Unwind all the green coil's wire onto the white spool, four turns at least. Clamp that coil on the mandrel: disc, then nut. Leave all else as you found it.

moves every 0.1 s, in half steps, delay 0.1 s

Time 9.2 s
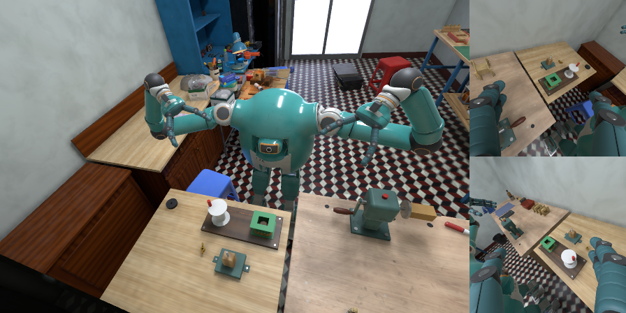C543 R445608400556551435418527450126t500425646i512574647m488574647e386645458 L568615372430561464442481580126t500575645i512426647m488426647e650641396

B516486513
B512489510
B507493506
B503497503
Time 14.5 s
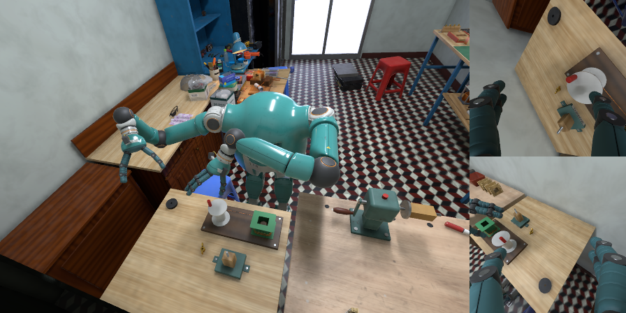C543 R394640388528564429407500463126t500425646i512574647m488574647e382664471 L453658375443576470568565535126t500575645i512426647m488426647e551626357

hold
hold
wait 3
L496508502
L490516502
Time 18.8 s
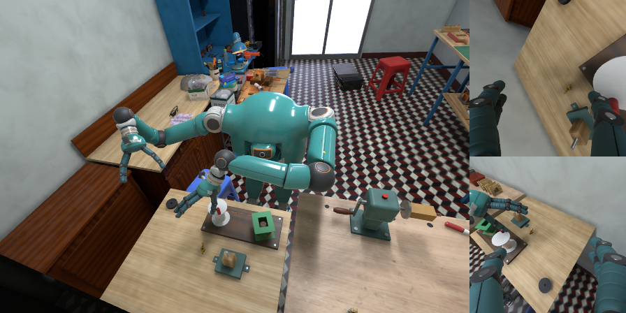C543 R394640388528564429407501463126t500425646i512574647m488574647e382664471 L448667358443576470567565536126t500570647i512426647m488426647e553632356

L563502565t500503499e536504491
L524498587t500504499e490496502
L478500588t500504499
L437498570t500504498
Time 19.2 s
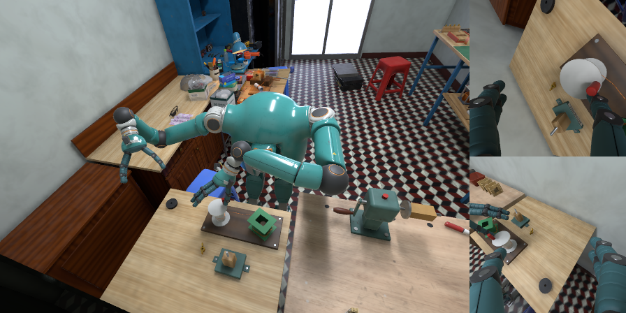C543 R394639388528564429407500463126t500425646i512574647m488574647e382664471 L455667373443576470568565535126t500574646i512426647m488426647e553632356

L416500530
L410500486
L432500442t500495502
L466500415t500494503
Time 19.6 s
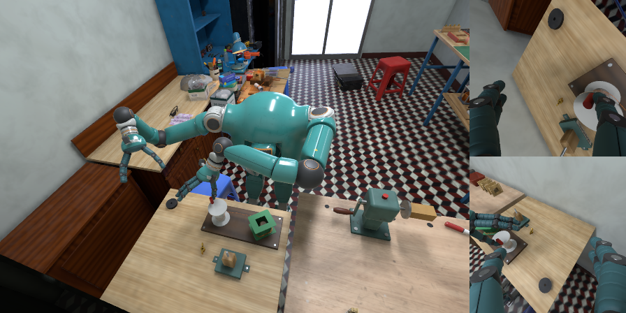C543 R394640388528564429407500463126t500425646i512574647m488574647e382664471 L438667373444577471568564536126t500580643i512426647m488426647e539631361

L514500410t500494503
L554500425t500494503
L581500460
L591502499t500497501
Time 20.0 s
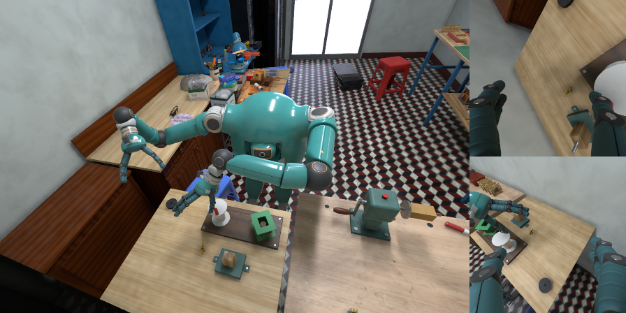C543 R394640388528564429407500463126t500425646i512574647m488574647e382664471 L446667359443576470567564536126t500572647i512426647m488426647e551632357

L575502548e553506486
L542500581t500504498
L495500589t500505498
L453498580
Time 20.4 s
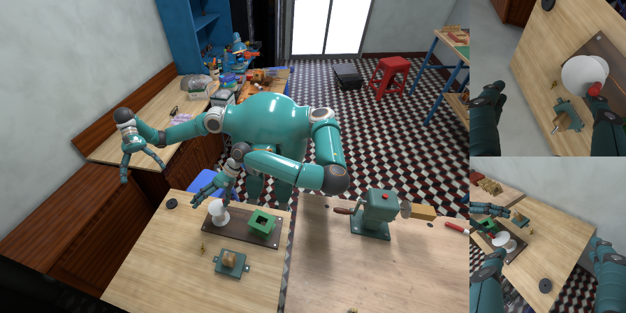C543 R394640388528564429407500463126t500425646i512574647m488574647e382664471 L457667369443576470568565535126t500571647i512426647m488426647e558633355

L421500549t500504498
L410500506t500502499
L423500458
L450500425t500496502
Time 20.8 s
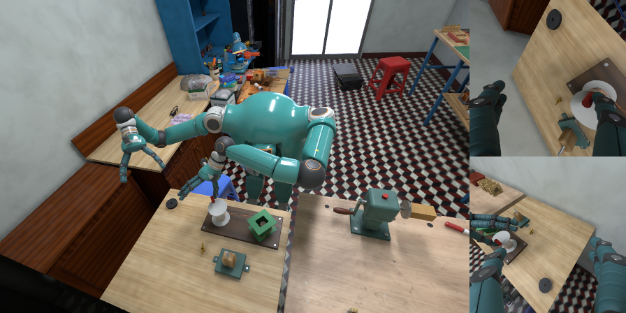C543 R394640388528564429407500463126t500425646i512574647m488574647e382664471 L439667375444577471568564536126t500580643i512426647m488426647e540631361

L493500420t500495503
L527500435t500494503
L527500460t500495502
L514500480497500500500
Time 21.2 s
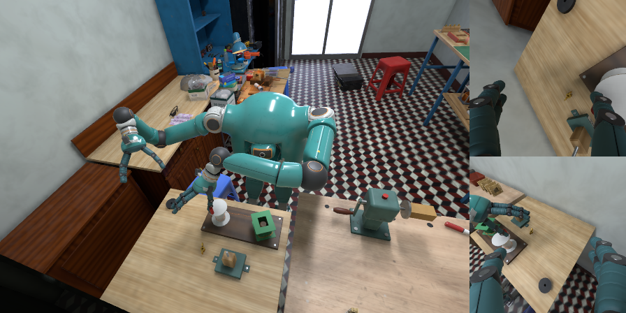C543 R394639388528564429407500463126t500425646i512574647m488574647e382664471 L440667362443577471568564537126t500576645i512426647m488426647e545632359

hold
hold
L521502486
L545500480
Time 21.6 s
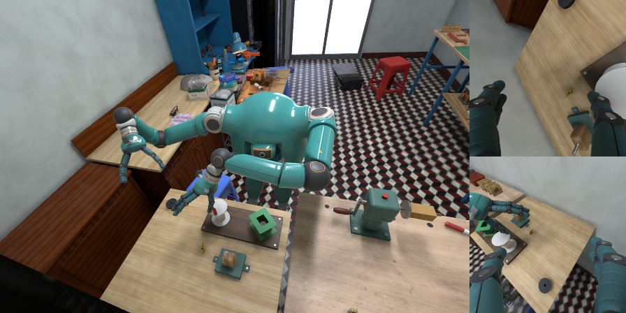C543 R394640388528564429407501463126t500425646i512574647m488574647e382664471 L442667361443577470567564536126t500572647i512426647m488426647e547632358

L569500494t500501500
L582502520t500503499e568508483
L560502556t500505498
L524500584t500506497
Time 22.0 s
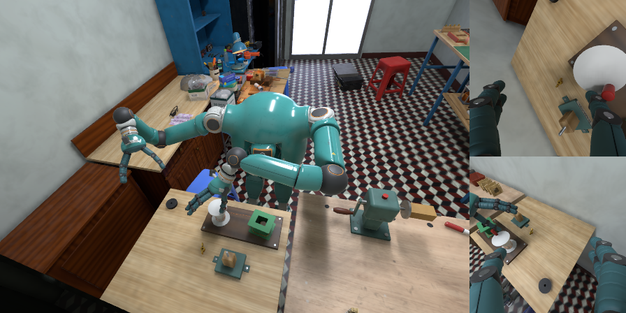C543 R394639388528564429407500463126t500425646i512574647m488574647e382664471 L456667364443576469567565535126t500572647i512426647m488426647e558633355

L476500589t500505498
L437500570t500505498
L414498530
L409500488
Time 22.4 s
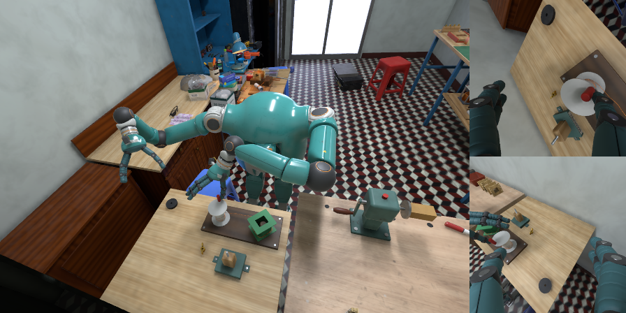C543 R394640388528564429407500463126t500425646i512574647m488574647e382664471 L446667378444577470568564535126t500581643i512426647m488426647e544631359

L432500444t500495502
L467500417t500494503
L515500409t500492503
L555500423t500493503
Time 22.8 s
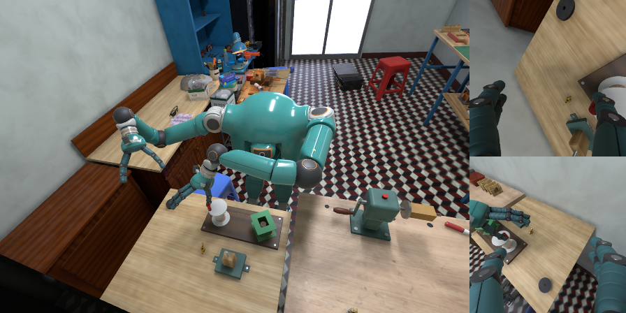C543 R394640388528564429407500463126t500425646i512574647m488574647e382664471 L437667366444577470568564536126t500579644i512426647m488426647e540631361

L583498459t500494502
L592500498t500495502e584510476
L575504548
L545504581t500504499
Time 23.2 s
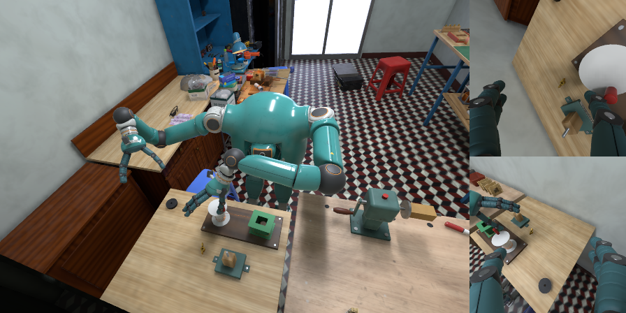C543 R394640388528564429407501463126t500425646i512574647m488574647e382664471 L455667362443576470567565536125t500568648i512426647m488426647e558633355

L496500590t500506498
L454500581t500506498
L422500548t500506498
L410500506t500503498
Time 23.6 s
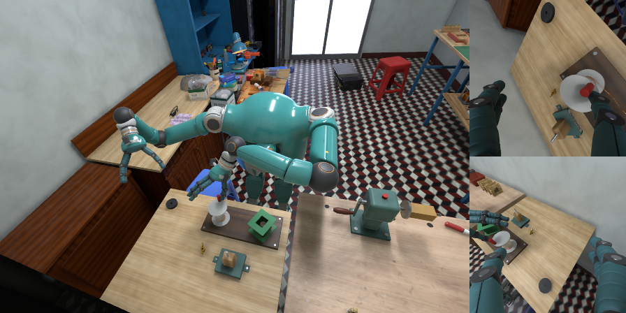C543 R394640388528564429407500463126t500425646i512574647m488574647e382664471 L451667377443577470568564535126t500576645i512426647m488426647e550631357

L422500460t500498501
L450500425t500496502
L495500411t500494503
L537500417t500493503
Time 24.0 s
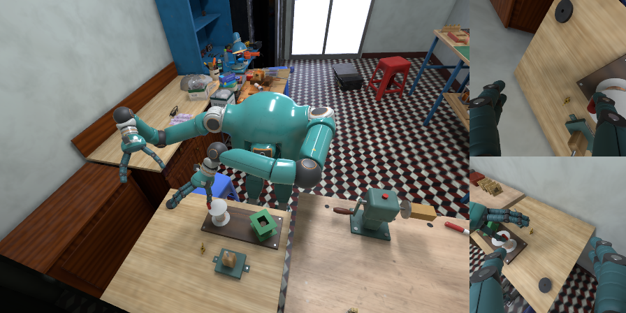C543 R394640388528564429407500463126t500425646i512574647m488574647e382664471 L437667368444577470568564536126t500579644i512426647m488426647e539631361

L574500444t500494502
L590500481
L584504527t500499500e568508483
L561502568t500503499
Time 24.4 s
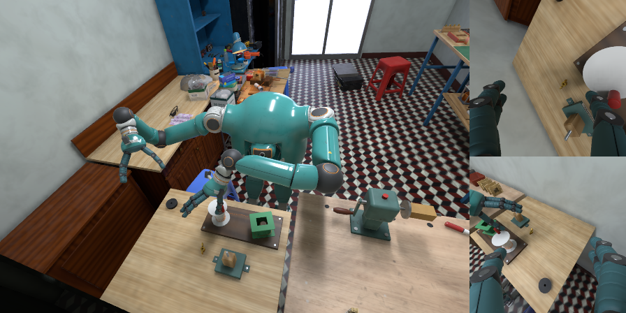C543 R394640388528564429407501463126t500425646i512574647m488574647e382664471 L454667361443576470567565536126t500570647i512426647m488426647e557632355

L514500591t500504499
L471500590t500505498
L434500562
L413500524t500503499
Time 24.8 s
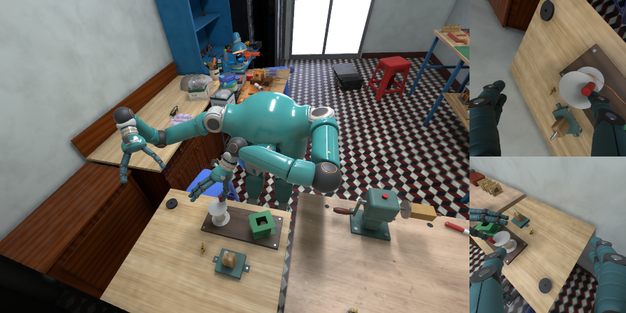C543 R394640388528564429407500463126t500425646i512574647m488574647e382664471 L452667376443576470568564535126t500575646i512426647m488426647e552631357

L415500477
L437500438
L480500414t500496502
L520500413t500495502
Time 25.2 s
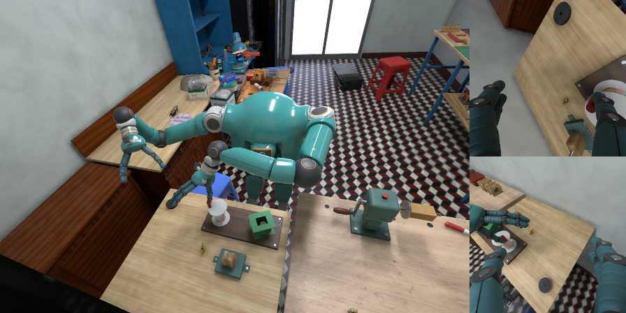C543 R394640388528564429407500463126t500425646i512574647m488574647e382664471 L437667367444577470568564536126t500578644i512426647m488426647e540631361

L552500439t500495502
L565500471
L546502491t500498501
L520502498e518510494
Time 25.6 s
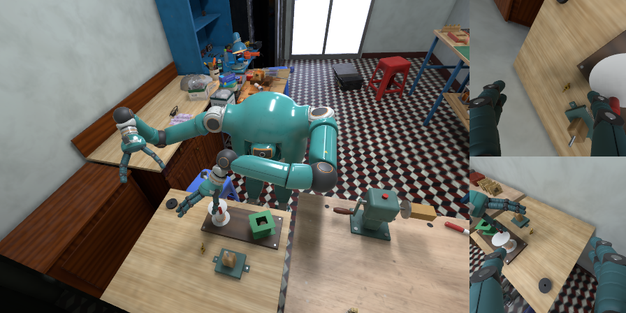C543 R394640388528564429407500463126t500425646i512574647m488574647e382664471 L447667359443576470567565536126t500572647i512426647m488426647e552632357

Lt500501499
Lt500502499
Lt500503499
Lt500504499
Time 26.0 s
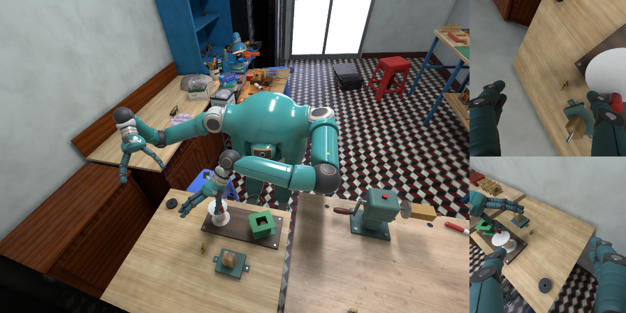C543 R394640388528564429407501463126t500425646i512574647m488574647e382664471 L447667359443576470568564536126t500572646i512426647m488426647e552633356

hold
L502498501t500503498
hold
hold
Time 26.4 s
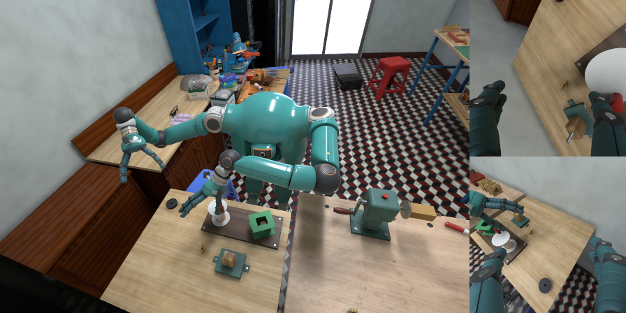C543 R394640388528564429407500463126t500425646i512574647m488574647e382664471 L448667359443576470568565535126t500575645i512426647m488426647e552633356

L502500501
hold
hold
hold
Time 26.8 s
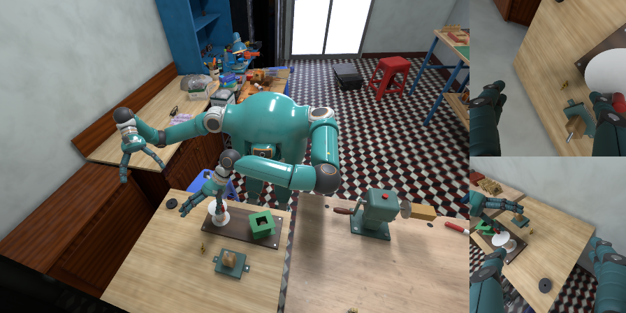C543 R394640388528564429407500463126t500425646i512574647m488574647e382664471 L448667359443576470568565535126t500575645i512426647m488426647e552633356

R511502496t500508500i500492500m500492500 L500492500
R528506492500502500500t500512500i500488500m500488500 L500482500t500501500
R550510486500504500500i500492500m500492500 L503464500t500500501
R570516480500504500500t500506502i500496501m500496501 L507454498502498501500t500499501
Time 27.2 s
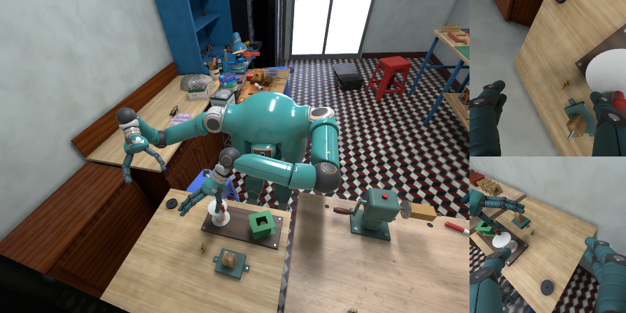C543 R398640387528564429407500464112t500435646i512564647m488564647e382664471 L448664359443577470568564535126t500576645i512426647m488426647e552631357

R582518469500504500500t500498500i500498500m500498500 L518452494505494504500
R584520457500504500500t500499499 L533456488508488506500
R578522445500504500500t500501498 L552468483511482509500
R570522436500504500500t500508501i500495501m500495501e495474455 L569476479513476513500
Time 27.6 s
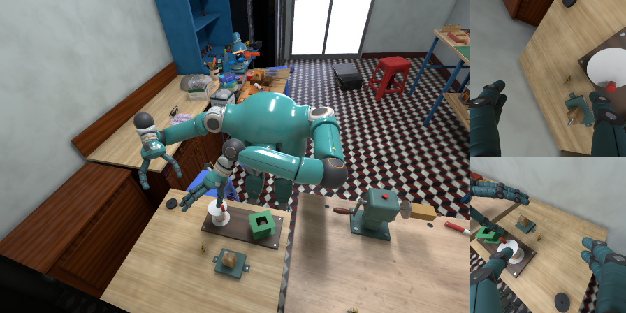C543 R415644379525565428405500467108t500436646i512561647m488561647e381662468 L453654358442576469563565542126t500575646i512426647m488426647e556627356

R568520429500504500500t500521502i500484501m500484501e498472439 L579482476516474515500
R571520429498504499500t500505501i500497500m500497500 L579484476517474517500
R573520433498504499500t500493499i500506499m500506499 L579484476519474515500
R577520437498504499500t500488498 L579484476517474514500
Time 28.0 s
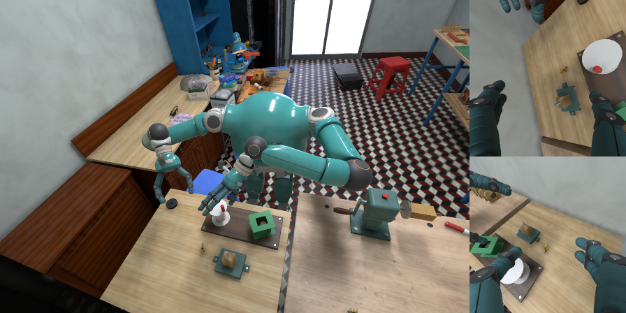C543 R431649364523565427404500470088t500448647i512553648m488553648e381656456 L470650352440573467545565561126t500575646i512426647m488426647e572628354

R585520443500504500500e527504401 L579484476516474515500
R587524450500504500500t500498499i500502499m500502499e538516399 L577484478517474517500
R591526458498504499500 L579484476517476517500
R590528465498504499500 L579484476519476515500
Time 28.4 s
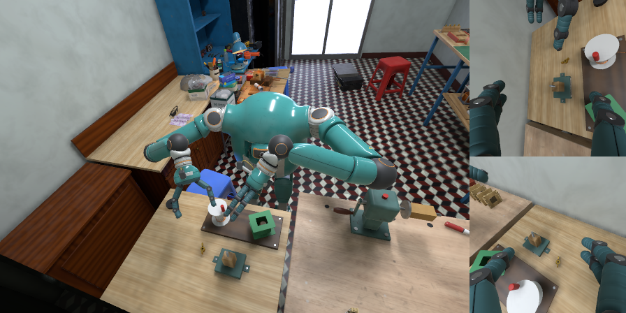C543 R449654351520565426404500473105t500438646i512561647m488561647e386656436 L487646347438570464524560576126t500575646i512426647m488426647e590630355

R591530474500504500500 L577484478519476515500
R593532481 L579482476517476517500
R593534488500502500500 L579484476517476517500
R595536495500504500500 L579484476519476518500
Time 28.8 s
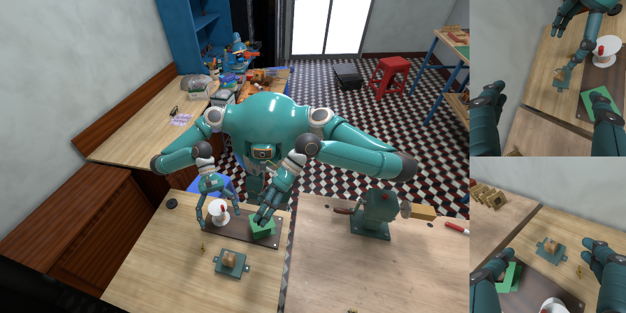C543 R470661346519565426403500476106t500438645i512561647m488561647e397659418 L504643342436567462503551586126t500575646i512426647m488426647e608632361

R591536505500504500500 L577484478519476518500
R588538515500504500500e572528450 L579484476517476517500
R581540530e566528461 L579484476517476517500
R574540542500504500500e549502465 L580484475519476518500
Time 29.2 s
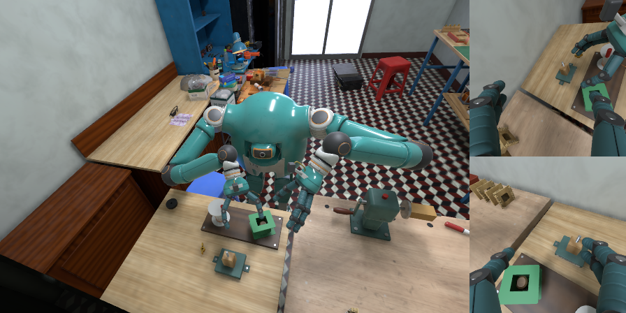C543 R490669348516565425402500479106t500438645i512561647m488561647e412664405 L521639337435564459481538591126t500575646i512426647m488426647e625631371

R554542544e527478473 L579484476519478518500
R538542539500502500500e514472480 L579482476519478518500
R521536525e506482489 L579484476520478519500
R508524512501500498500e500490497 L579484476519478518500
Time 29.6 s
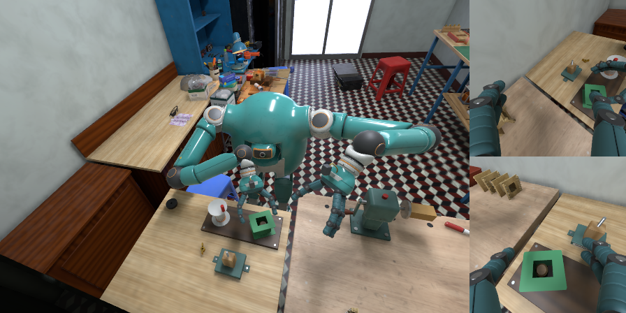C543 R501678357515564424402499481106t500438645i512561647m488561647e420661398 L541635331433561457459517589126t500575646i512426647m488426647e641625390

R502516504e496498502 L573486477517480517500
R500508500 L565488481516482515500
L547490487511488512500
R498502499 L530494491506492508500
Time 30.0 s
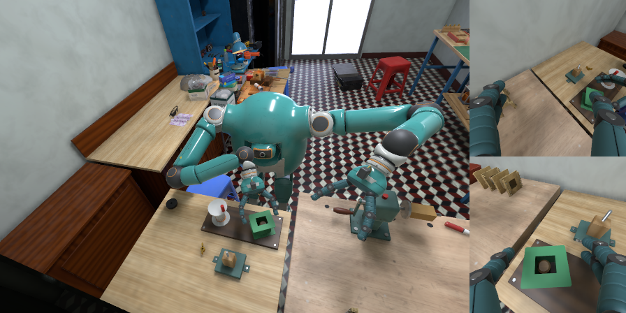C543 R501681357515564425402500481106t500438645i512561647m488561647e420661398 L553632327432558456447503585126t500575646i512426647m488426647e645617402

L514498496
L504500498
R500500500
hold
hold
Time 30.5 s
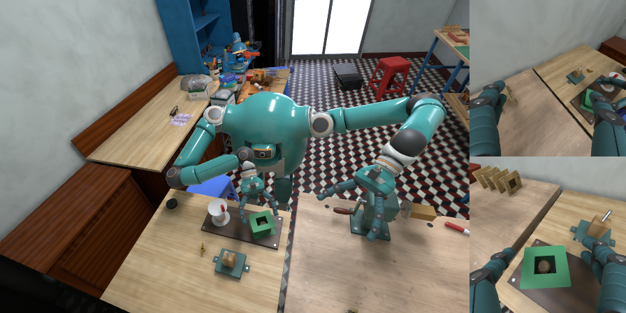C543 R501681357515564425402500481106t500438645i512561647m488561647e420661398 L556632326432558455445500584126t500575646i512426647m488426647e645612406

hold
hold
L498502499
hold
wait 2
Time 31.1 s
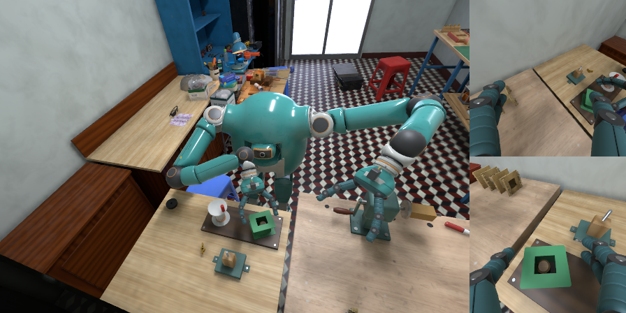C543 R501681357515564425402500481106t500438645i512561647m488561647e420661398 L556632325432558455445500584126t500575646i512426647m488426647e645612406

R503506503
R505512504
R506524505
R508534506
R508544506
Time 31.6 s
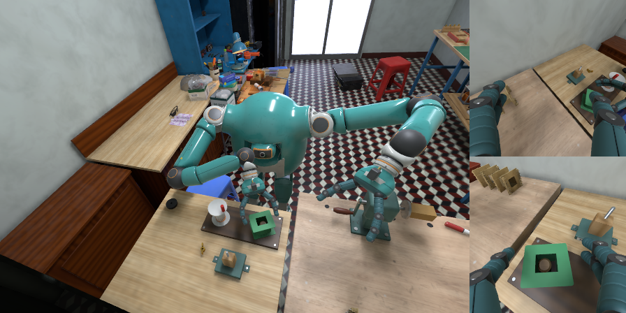C543 R502685358515564425402500481106t500438645i512561647m488561647e421665399 L556632326432558455445500584126t500575646i512426647m488426647e645612406

R505550504t500506500i500496500m500496500
R502548501i500495500m500495500
R500542500i500495500m500495500
R499536502t500503501i500497501m500497501
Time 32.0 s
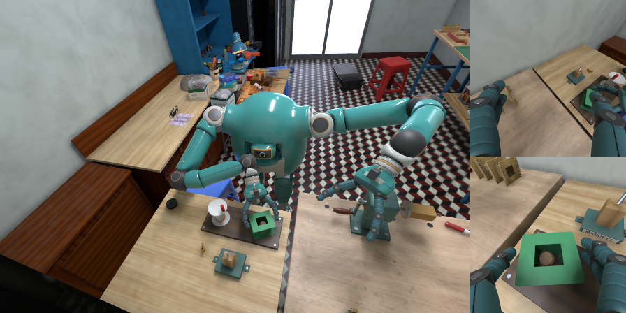C543 R503694359515564425402500481098t500442645i512558646m488558646e421669401 L556632326432558455445500584126t500575646i512426647m488426647e645612406

R500528500t500499500i500498500m500498500
R498518499t500501500i500496500m500496500
R500510500t500508500i500491500m500491500
Rt500500499i500501500m500501500
